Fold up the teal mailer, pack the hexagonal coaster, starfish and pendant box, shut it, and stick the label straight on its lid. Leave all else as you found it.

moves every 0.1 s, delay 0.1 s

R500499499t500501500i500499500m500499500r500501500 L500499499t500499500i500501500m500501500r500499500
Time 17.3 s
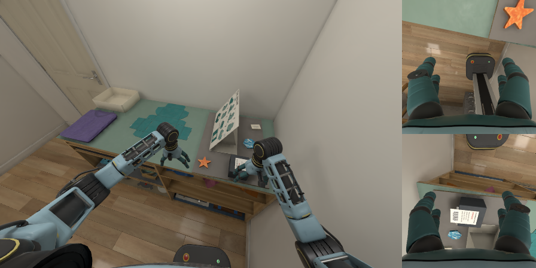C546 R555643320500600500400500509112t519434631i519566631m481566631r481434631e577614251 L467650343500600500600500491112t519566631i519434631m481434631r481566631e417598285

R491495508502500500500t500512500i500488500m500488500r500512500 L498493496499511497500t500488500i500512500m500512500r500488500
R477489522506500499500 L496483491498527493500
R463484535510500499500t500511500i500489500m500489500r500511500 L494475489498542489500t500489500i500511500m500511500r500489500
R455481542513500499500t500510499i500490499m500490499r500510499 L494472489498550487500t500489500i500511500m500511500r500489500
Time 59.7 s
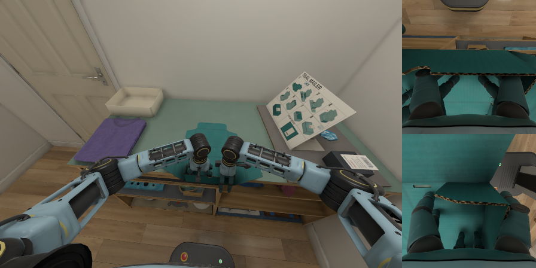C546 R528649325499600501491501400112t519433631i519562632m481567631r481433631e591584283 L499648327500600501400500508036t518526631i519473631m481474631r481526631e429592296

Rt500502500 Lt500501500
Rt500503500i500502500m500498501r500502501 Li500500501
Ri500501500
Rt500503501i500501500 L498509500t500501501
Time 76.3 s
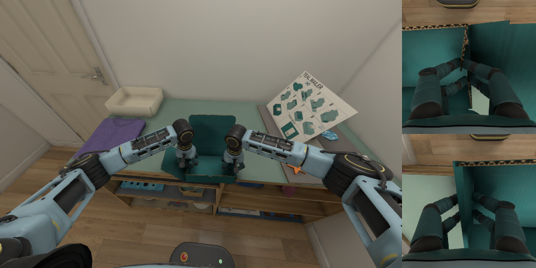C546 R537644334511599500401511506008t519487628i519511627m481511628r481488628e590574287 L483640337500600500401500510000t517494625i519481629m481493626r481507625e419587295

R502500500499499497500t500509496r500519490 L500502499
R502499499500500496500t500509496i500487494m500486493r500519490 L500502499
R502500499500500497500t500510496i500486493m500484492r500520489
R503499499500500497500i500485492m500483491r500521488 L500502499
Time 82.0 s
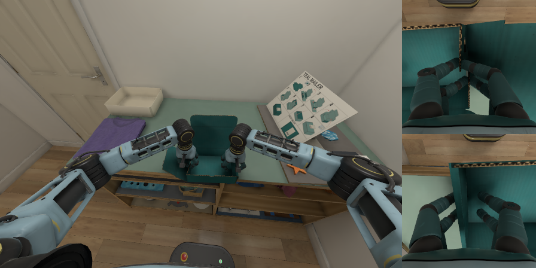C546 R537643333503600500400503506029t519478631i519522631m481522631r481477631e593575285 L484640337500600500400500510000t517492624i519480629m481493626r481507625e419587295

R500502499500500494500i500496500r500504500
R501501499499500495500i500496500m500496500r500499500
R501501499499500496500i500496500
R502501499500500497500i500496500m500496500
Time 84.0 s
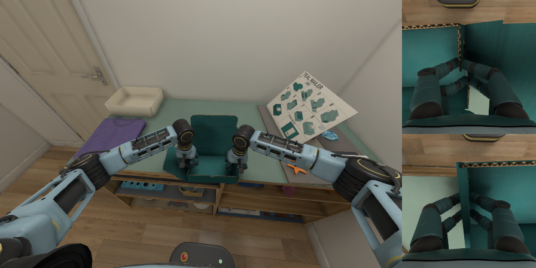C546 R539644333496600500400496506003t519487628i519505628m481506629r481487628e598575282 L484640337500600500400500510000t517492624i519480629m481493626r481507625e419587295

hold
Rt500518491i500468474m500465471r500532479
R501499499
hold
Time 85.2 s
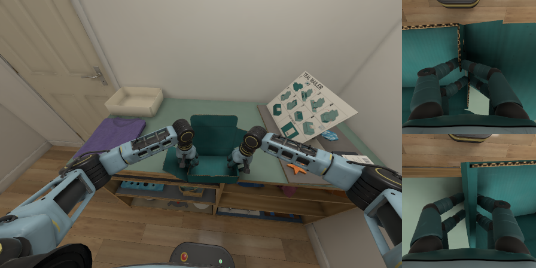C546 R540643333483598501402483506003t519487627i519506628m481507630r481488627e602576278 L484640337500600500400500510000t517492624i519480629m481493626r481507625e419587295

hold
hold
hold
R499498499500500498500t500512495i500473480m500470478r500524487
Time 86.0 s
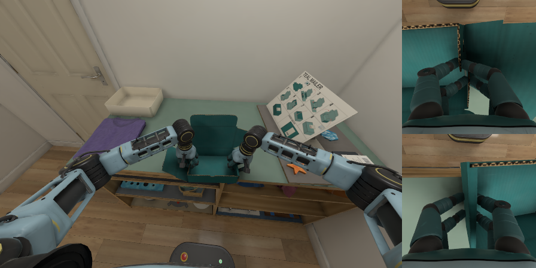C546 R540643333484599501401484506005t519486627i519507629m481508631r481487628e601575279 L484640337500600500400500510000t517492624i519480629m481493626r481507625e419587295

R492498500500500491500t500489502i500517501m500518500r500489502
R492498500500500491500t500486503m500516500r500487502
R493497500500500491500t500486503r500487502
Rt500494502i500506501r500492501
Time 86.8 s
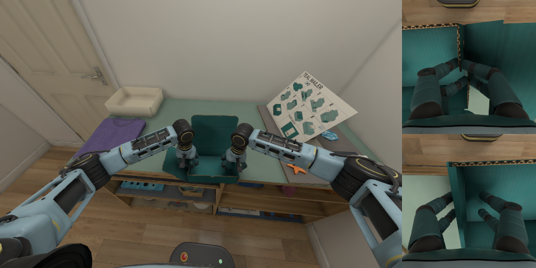C546 R537642334500600500400500506038t519472631i519526631m481526631r481472631e595574284 L484640337500600500400500510000t517492624i519480629m481493626r481507625e419587295

hold
R499500499500500499500t500506500i500495500m500496501r500505500
R499502499499500497500m500495500
R499503499499500495500t500501500i500495500m500494500r500505500
R499503499499500494500i500495500m500494500r500500499
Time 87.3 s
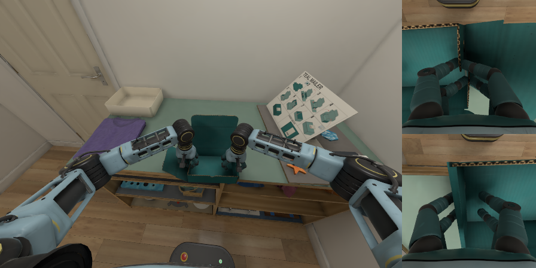C546 R537642334501600500400501506032t519476632i519523631m481524631r481476631e594574285 L484640337500600500400500510000t517492624i519480629m481493626r481507625e419587295

R499503499500500494500i500495500m500494500r500499500
R500503499500500494500i500495500m500494500
R501502499500500495500i500495500m500494500
R501502499500500495500i500495500m500494500
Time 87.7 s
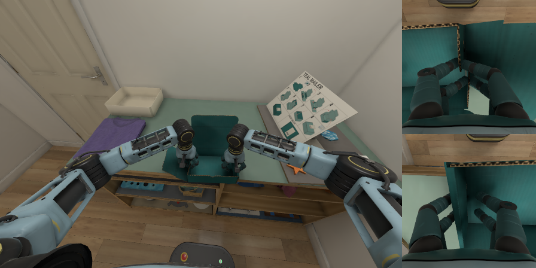C546 R537643333508600499400508506027t519475632i519518631m481517631r481475631e591574286 L484640337500600500400500510000t517492624i519480629m481493626r481507625e419587295

R501501499500500496500i500495500m500494500
R502501499500500496500i500495500m500494500
R502500499500500497500i500495500m500494500
R502500499500500497500i500495500m500494500
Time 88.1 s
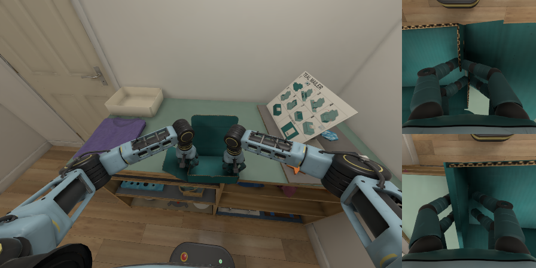C546 R538644333512599499401513506022t519475632i519512631m481511631r481475631e590574287 L484640337500600500400500510000t517492624i519480629m481493626r481507625e419587295

R502500499500500497500i500495500
R502500499500500497500i500495500
Rt500507498i500492496m500491496r500509498
Rt500519493i500478486m500475484r500527490
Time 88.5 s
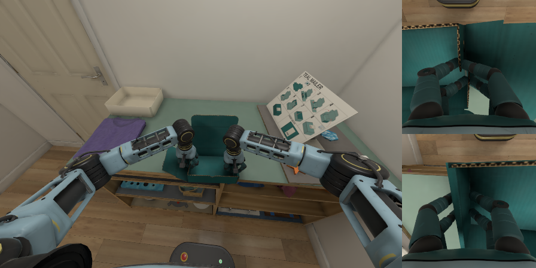C546 R539644333516599499401516506016t519475632i519507631m481506632r481475631e589574288 L484640337500600500400500510000t517492624i519480629m481493626r481507625e419587295

R501500500t500528487i500466473m500463470r500540478
R502500500500500501500t500525487i500467472m500463468r500537477
R503499500500500504500
R503499499500500508500
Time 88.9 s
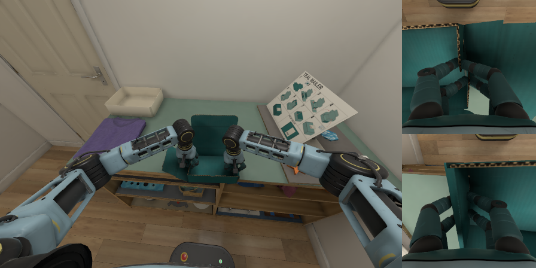C546 R539644333516599499401516505003t519483629i519502628m481503630r481483629e589574288 L484640337500600500400500510000t517492624i519480629m481493626r481506625e419587295

R504499499501501511500t500523489
R504499499501501514500
R505498499501501516500
R505498499501500517500e522500485
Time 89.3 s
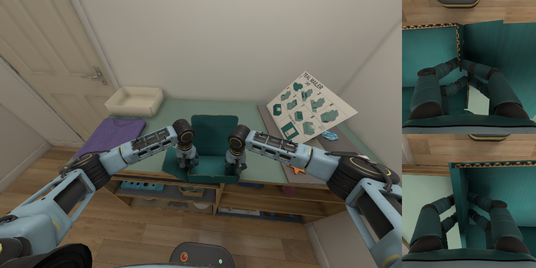C546 R539644333506600500400506505003t519483629i519502628m481503630r481484629e594575285 L484640337500600500400500510000t517492624i519480629m481493626r481506625e419587295

R505498499501500514500
R503498500501500509500
R502498500t500521490i500466471m500463466r500533479
hold
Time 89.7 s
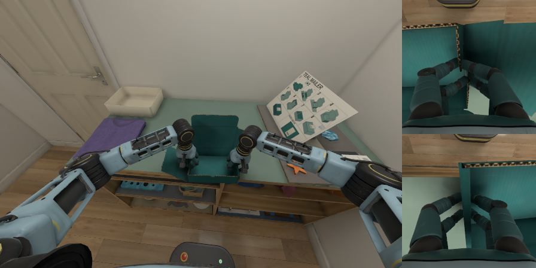C546 R540643333489599501401489505003t519484628i519503629m481504631r481485628e600575280 L484640337500600500400500510000t517492624i519480629m481493626r481506625e419587295

hold
R501499499500500501500
R502499499500500502500
R502499499500500504500
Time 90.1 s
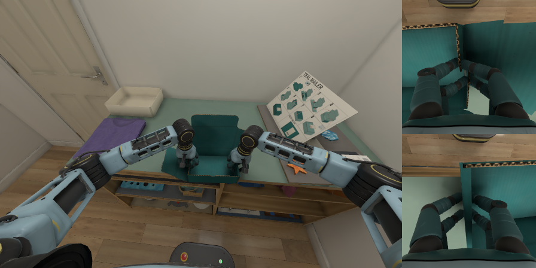C546 R540643333488599501401488505003t518484628i519503629m481504631r481485628e600575280 L484640337500600500400500510000t517492624i519480629m481493626r481506625e419587295

R503498500500500505500
R503498500501500505500
R503498500501501505500t500520491i500465469m500462465r500532481
R503498499501501505500
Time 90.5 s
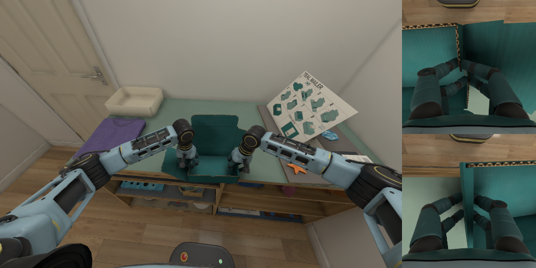C546 R540643333484599500401484505003t518485628i519503629m481504631r481485628e601575279 L484640337500600500400500510000t517492624i519480629m481493626r481506625e419587295

hold
hold
hold
R500502500500499493500t500517493i500468473m500464469r500529484
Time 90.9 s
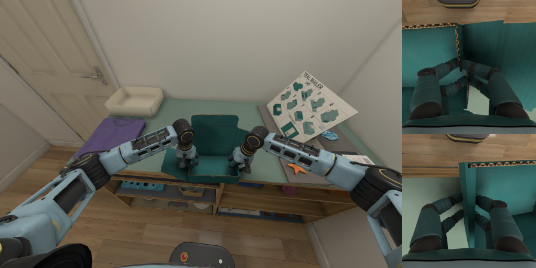C546 R540643333480598501402480506003t518485628i519503629m481504631r481485628e603575278 L484640337500600500401500510000t517492624i519480629m481493626r481506625e419587295

R499506500499499485500t500514495i500471477m500467474r500525488
R497508500499498479500t500512496i500473480m500470477r500522490
R497509500499499477500t500511497i500475482m500472479r500520491
R496512500499498476500t500510497i500477484m500473481r500519492
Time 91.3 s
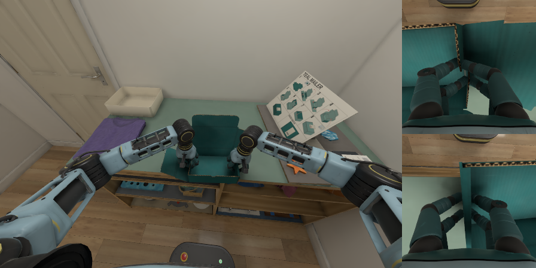C546 R540644333492600500400492505003t518484628i519503629m481503630r481485628e598575282 L484640337500600500400500510000t517492624i519480629m481493626r481506625e419587295

R497515500499499477500t500510497i500479485m500475482r500519492
R498514500500499483500t500512496i500482489m500478486
Rt500512496m500480488
Ri500485492m500482489r500521492
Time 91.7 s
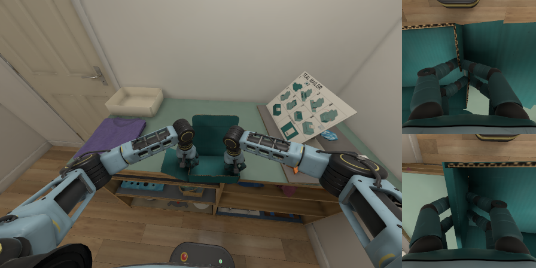C546 R539645334518598499402518503003t519481629i519500626m481500628r481481629e588575289 L484640337500600500400500510000t517492623i519479629m481492626r481506625e420587296

hold
Rt500513496i500487493m500483490
Rr500521492
Lt500490493i500513496m500508496r500493497
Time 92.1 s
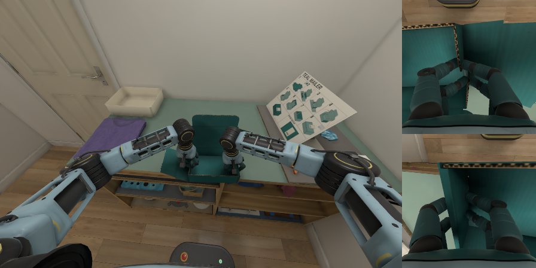C546 R539645334521598500402521503003t519480629i519499626m481500628r481480630e587575290 L484640337500600500400500510000t517492623i519479629m481492626r481506625e420587296

L499501500500498501500t500501500i500501500m500501500r500501500
L499501500500497501500t500502500i500498500m500498500r500502500
L500500500500496501500t500504500i500496500m500496500r500504500
L501497500499496501500t500518503i500489501m500488502r500513503
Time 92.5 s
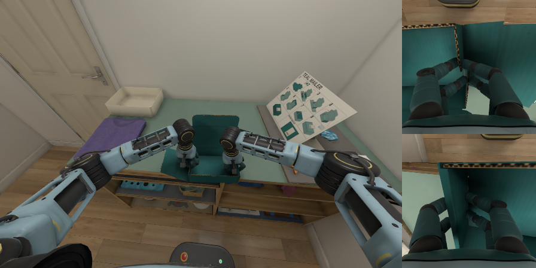C546 R539645334521598500402521503003t519480630i519499626m481500628r481480630e587575290 L484640337500600500400500508001t518494624i519477630m481490627r481508625e420587296

L503492499499496500500t501535505i500479501m500475503r500522505
L505484498500497500500t501532506i500485501m500476504r500519505
L506473497501498499500i500494500m500487502
L502462495504498497500i500503500m500498501r500506501
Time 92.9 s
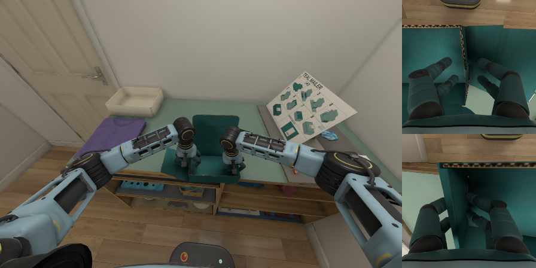C546 R539645334521598500402521503003t519480630i519499626m481499627r481480630e587575290 L485637337500600500400500504049t518526630i519461631m481469630r481526630e420587296

L494453493507498493500i500508501r500503501
L481453489510499489500t500501501m500502501r500502501
L467459488512499487500i500505500
L455470487513498486500t500501500r500501500
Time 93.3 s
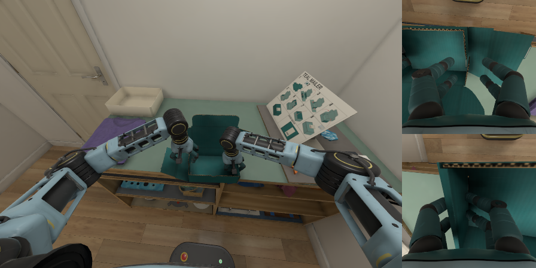C546 R539646334521598500402521503003t519480630i519499626m481499627r481480630e587575290 L482622334509599509400508502047t519530631i519468631m481469631r481530631e414584295

L449482488512498487500
L446492488511498489500
L445500488510498490500
L446508489509498492500
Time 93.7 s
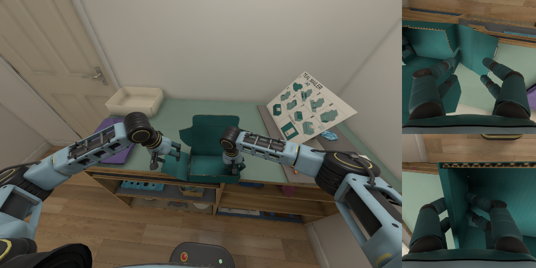C546 R539646334522598500402522503003t519480630i519499626m481499627r481480630e587575290 L466616330523595524403523502046t519531631i519469631m481469631r481531631e393579281

L449515491507498492500
L455523494505499493500
L461531497504499494500
L470539499502500495500
